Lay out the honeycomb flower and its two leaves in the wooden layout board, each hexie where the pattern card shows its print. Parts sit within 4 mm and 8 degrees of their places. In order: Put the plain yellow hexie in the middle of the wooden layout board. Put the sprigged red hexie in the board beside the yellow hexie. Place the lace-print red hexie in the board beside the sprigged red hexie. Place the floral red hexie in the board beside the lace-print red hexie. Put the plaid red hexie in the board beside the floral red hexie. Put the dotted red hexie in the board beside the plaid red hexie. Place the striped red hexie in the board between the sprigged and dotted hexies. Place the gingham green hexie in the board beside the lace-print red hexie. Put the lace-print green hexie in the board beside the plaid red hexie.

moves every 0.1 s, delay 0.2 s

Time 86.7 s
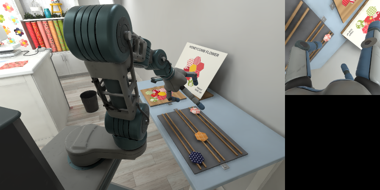C532 R548589401561572534571432517091t500445658i624500639m500555658r376500639e480511323

hold
hold
hold
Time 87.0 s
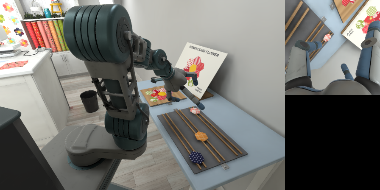C532 R548589401561572534571432517091t500445658i624500639m500555658r376500639e480511323

done
